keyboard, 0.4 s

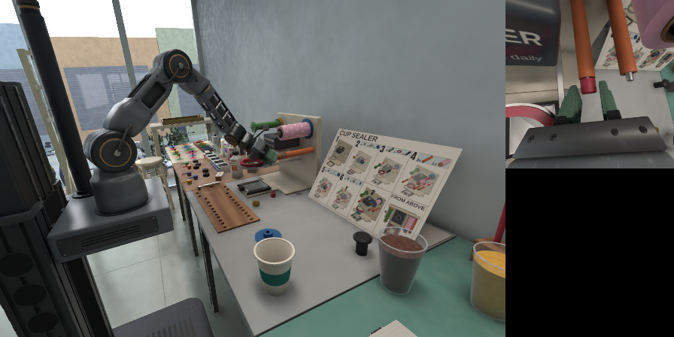R 64 288 962, 79 61 -4, 36 -51 -79, 31. Base. Camera 452, -2 32 95, 100 7 0

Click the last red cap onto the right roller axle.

> a21 r7 s6 j1
